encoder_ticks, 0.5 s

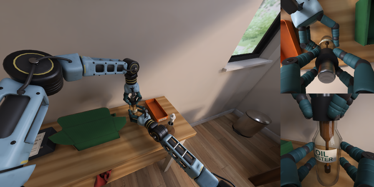R joints 27 10 -53 86 -145 8 -97, 553 140 66, 62 78 -5, 78 -62 0, 46, tips 18 -30 131, 19 32 131, -19 32 131, -19 -30 131. L joints 120 21 -128 74 -55 75 151, 557 145 148, 0 0 -100, -37 93 0, 23, tips 20 18 130, 19 -20 130, -19 -16 130, -19 14 130. Torso joints 683. Base. Camera 139 17 537, 78 15 -61, 19 -98 0
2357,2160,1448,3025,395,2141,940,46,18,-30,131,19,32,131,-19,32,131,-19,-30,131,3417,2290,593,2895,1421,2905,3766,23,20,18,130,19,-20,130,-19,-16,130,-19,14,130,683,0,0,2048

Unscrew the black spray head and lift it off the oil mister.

2357,2160,1449,3025,395,2143,940,56,18,-36,131,19,38,131,-19,38,131,-19,-36,131,3449,2294,609,2881,1436,2953,3756,7,18,0,123,20,12,114,-18,13,114,-18,-17,112,683,0,0,2048
